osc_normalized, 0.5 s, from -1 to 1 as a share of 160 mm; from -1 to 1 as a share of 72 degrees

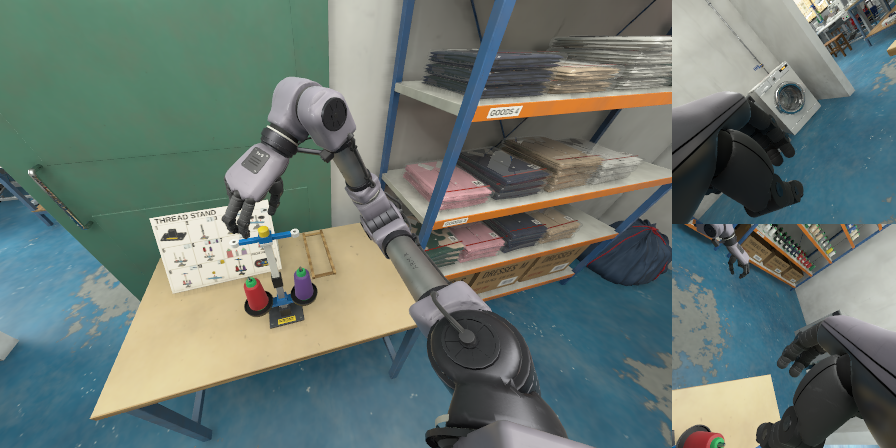R 418 -371 499, 29 -3 -96, 26 96 4, 61, tips 15 9 124, 24 85 125, 5 85 125, -11 41 66, -27 38 59. L 409 291 120, 43 6 -90, -90 -4 -43, 25, tips 15 -27 124, 22 -67 125, 5 -67 125, -11 -40 66, -27 -38 59. Base. Head -75 40. Camera 182 -82 773, 20 -74 -64, -97 -26 0

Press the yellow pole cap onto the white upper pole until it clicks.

[-0.010, 0.016, 0.013, 0.000, 0.000, 0.000, -0.55, 0.000, -0.047, 0.000, 0.006, 0.047, 0.000, 0.000, 0.047, 0.000, 0.000, 0.000, 0.000, 0.000, 0.000, 0.000, 0.000, 0.000, 0.000, 0.000, 0.000, 0.000, 0.49, 0.000, 0.000, 0.000, 0.000, 0.000, 0.000, 0.000, 0.000, 0.000, 0.000, 0.000, 0.000, 0.000, 0.000, 0.000, 0.000, 0.000, 0.000, 0.000, 0.000]
